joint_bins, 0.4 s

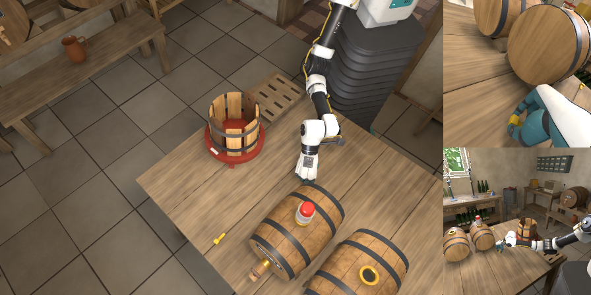R joints 22 24 73 18 -56 25, 559 -435 782, 8 15 -98, 89 -45 0, 6, tips 15 31 124, 16 59 126, 7 45 63, -10 43 56, -22 41 51. Torso joints 355. Base. Camera 1023 -812 1909, -52 5 -85, 17 98 -5

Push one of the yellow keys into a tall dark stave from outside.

134 139 121 182 123 57 0 128 128 128 128 128 128 128 128 128 128 128 128 128 128 128 128 128 128 128
